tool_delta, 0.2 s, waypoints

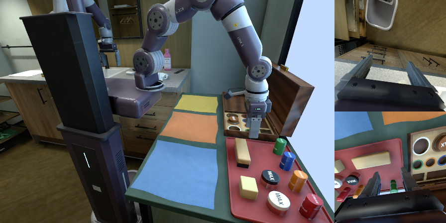R 299 336 494, 9 100 -1, 27 -1 96, 58. L -368 175 1051, -1 100 -1, -96 -1 27, 94. Base. Camera 431, -2 45 89, 100 4 0

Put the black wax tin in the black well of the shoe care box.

R488444503501500500500 L500500500 B500500500
